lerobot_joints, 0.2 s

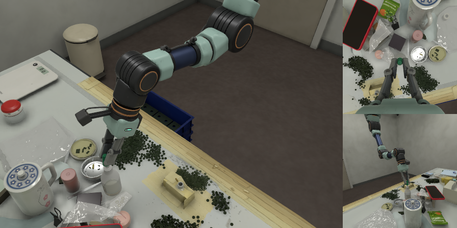R joints 71 22 77 -4 -75 10, 174 -547 149, 7 -42 -90, -99 -17 0, 15. Torso joints 366. Base. Camera 647 -597 739, -65 30 -70, 41 91 1
{"j1.pos": 70.7, "j2.pos": 22.5, "j3.pos": 77.2, "j4.pos": -4.1, "j5.pos": -74.6, "j6.pos": 9.9, "grip.pos": 15, "t1.pos": 366.3, "forward.pos": 0.0, "left.pos": 0.0, "turn_left.pos": 0.0}

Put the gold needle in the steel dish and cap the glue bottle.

{"j1.pos": 70.7, "j2.pos": 22.5, "j3.pos": 77.2, "j4.pos": -4.1, "j5.pos": -74.6, "j6.pos": 9.9, "grip.pos": 0, "t1.pos": 366.3, "forward.pos": 0.1, "left.pos": 0.1, "turn_left.pos": 0.0}
